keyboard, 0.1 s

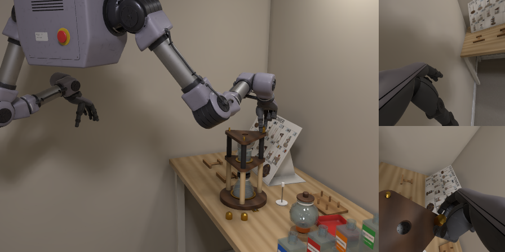R 288 402 1382, -1 100 -1, 32 1 95, 29, tips 16 25 124, 22 69 125, 5 69 125, -12 42 58, -27 39 53. L -470 415 1558, 1 100 0, -47 0 -88, 96, tips 15 12 123, 26 -105 124, 5 -106 125, -16 -106 122, -40 -102 103. Base. Camera 706, 0 27 96, 100 1 0

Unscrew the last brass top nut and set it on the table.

R> e12 ring 0 0 1 little 0 0 2
